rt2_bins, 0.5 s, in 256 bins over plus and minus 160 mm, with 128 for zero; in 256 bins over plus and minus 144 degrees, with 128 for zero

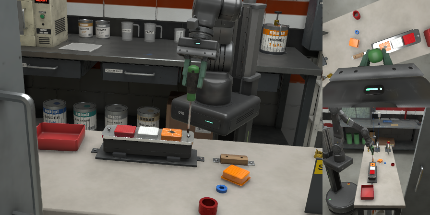R 461 153 239, 37 13 -92, 33 -95 0, 32. Base. Camera 1318 695 546, -75 -56 -36, -62 79 5

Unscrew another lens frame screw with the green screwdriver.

0 128 128 128 128 128 85 255 128 128 128
